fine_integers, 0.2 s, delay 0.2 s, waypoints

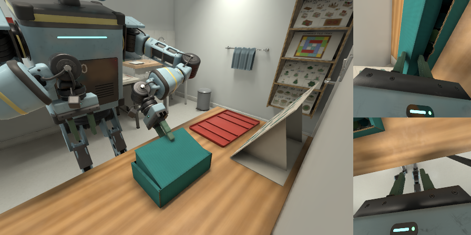R 336 -128 158, 3 0 -100, 0 -100 0, 40. L 493 90 108, 77 -2 -64, -64 3 -77, 32. Base. Camera 854 -231 442, -63 63 -45, 71 71 1
33635,-12768,15841,31410,75,498,4022,49272,9033,10845,-16736,17342,-8010,3246,0,0,0

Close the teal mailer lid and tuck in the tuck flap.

33232,-12861,15887,31422,57,152,4022,49312,9064,10684,-16749,17344,-7974,3114,-21,23,-5
